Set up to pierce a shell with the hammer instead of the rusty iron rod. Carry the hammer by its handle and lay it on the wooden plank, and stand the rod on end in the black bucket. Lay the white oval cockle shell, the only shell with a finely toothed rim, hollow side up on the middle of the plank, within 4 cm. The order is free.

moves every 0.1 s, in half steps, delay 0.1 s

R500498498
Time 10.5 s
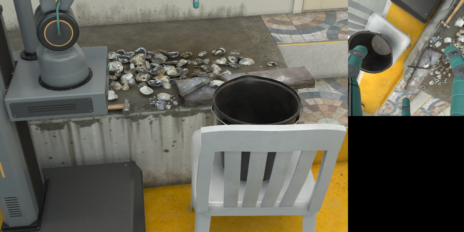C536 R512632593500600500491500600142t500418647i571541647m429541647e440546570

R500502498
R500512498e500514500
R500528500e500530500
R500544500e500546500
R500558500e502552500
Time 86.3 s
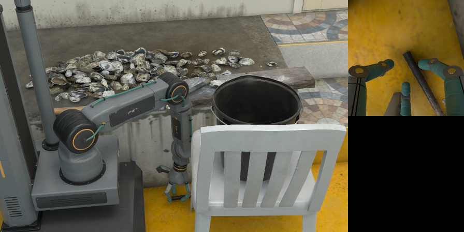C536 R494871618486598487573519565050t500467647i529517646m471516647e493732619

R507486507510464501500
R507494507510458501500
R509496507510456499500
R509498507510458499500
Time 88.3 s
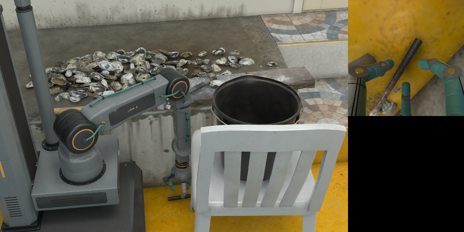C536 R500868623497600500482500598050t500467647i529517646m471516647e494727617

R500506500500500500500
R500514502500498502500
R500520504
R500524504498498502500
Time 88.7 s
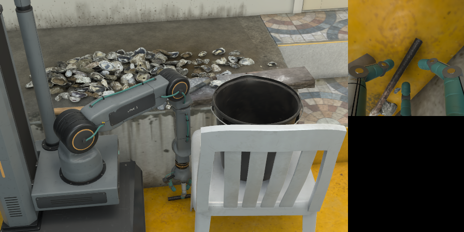C536 R500869623496600500482500598050t500467647i529517646m471516647e494728617

R500526504498498502500
R502526504496496502500
R500522502
R500518502
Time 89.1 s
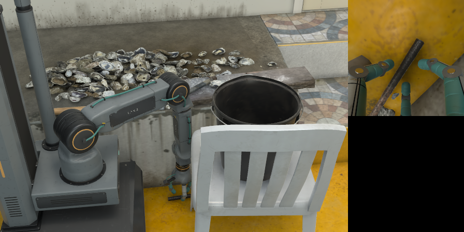C536 R500873624495600498481501598050t500467647i529517646m471516647e494733618

hold
hold
R500500500
hold
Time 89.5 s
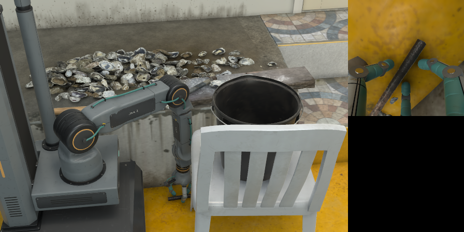C536 R500876624495600497480502598050t500467647i529517646m471516647e493735619

hold
Rt500505500i496498500m504498500
hold
R500500500t500505500i496498500m504498500
Rt500505500i496498500m504497500
Rt500505500i496498500m504497500
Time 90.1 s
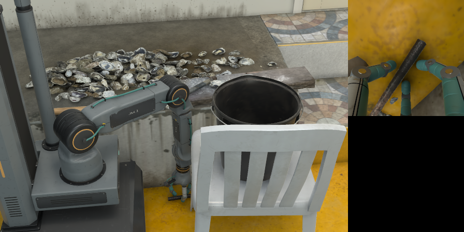C536 R500876624495600497480502598042t500472647i525515646m474515647e493735619

Rt500505500i496498500m504497500
Rt500505500i496498500m505497500
Rt500505500i496497500m505498500
Rt500501500i496497500m505497500
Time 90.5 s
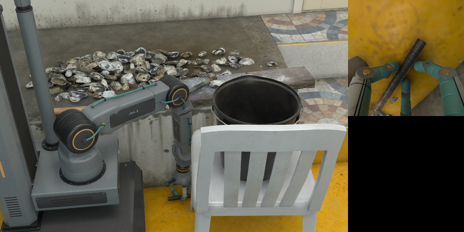C536 R500876624495600497480502598033t500478647i521513646m477513647e493735619

Ri496497500m505497499
Ri496498500m505497499
Ri496497500m505497500
Ri496497500m504498500
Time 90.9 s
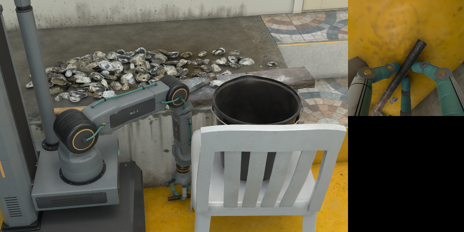C536 R500876624495600497480502598025t500478647i517510647m482510647e493736619

Ri495497500m499500500
Ri495496499
Ri494496499
R500498500i494495499
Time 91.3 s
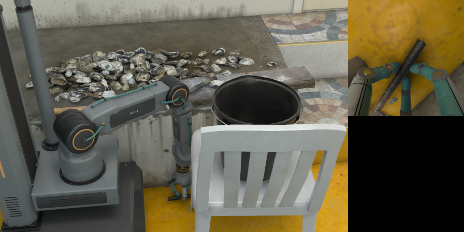C536 R500876624495600497480502598022t500478647i513509648m483509647e493735619

hold
Ri494495499
Ri493494498
Ri493494498
Rt500508497i489492493m508496496
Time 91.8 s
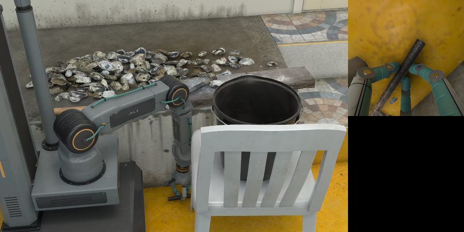C536 R500876624495600497480502598021t500478647i511508649m483510647e493735619

Rt500519491i478485483m521489488
Rt500528485i468480471m530483478
Rt500529483i471479471m526484480
Rm524484480
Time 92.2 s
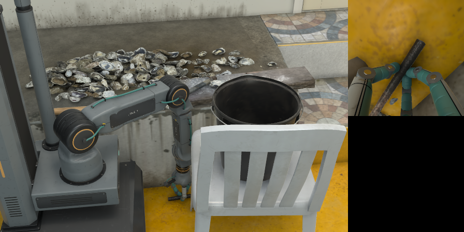C536 R500876624495600497480502598009t500479646i503506645m492507642e493736619

hold
R500498500
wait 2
R500500500
hold
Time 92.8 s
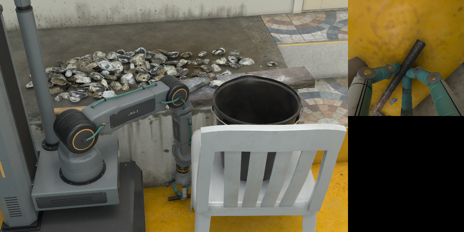C536 R500876624495600497480502598009t500480646i503507645m493507642e493736619

hold
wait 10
R500498500
R498490498
R494480496500500502500
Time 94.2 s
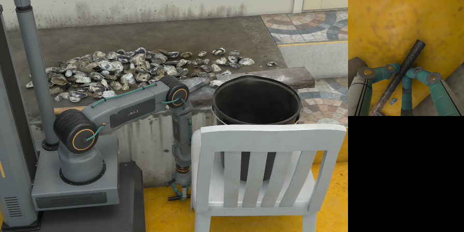C536 R500876624495600497480502598009t500480646i503507645m493507642e493736619

R493468491498500502500
R493462491
R493456491
R491454491498500502500
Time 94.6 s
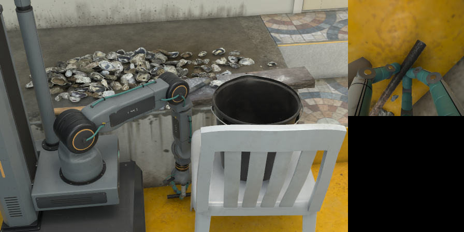C536 R499872623494600496479502598009t500480646i503507645m493507642e493732618

R491450491
R493450491
R491448489
R491446489498502500500
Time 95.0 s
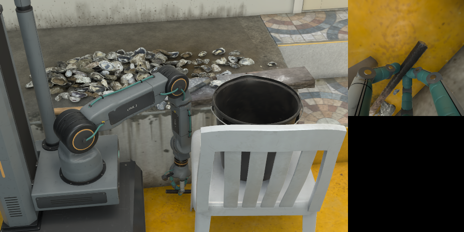C536 R498864621493600495479503598009t500480646i502507645m493507643e493724618

R491446491
R493446491498500502500
R491446491
R493446491
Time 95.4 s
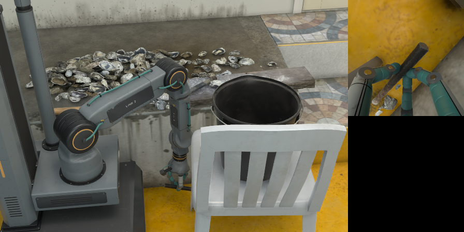C536 R496856620492600495479504598009t500480646i502507645m493507643e492716617

R493448491
R493454493498500500500
R494466496
hold
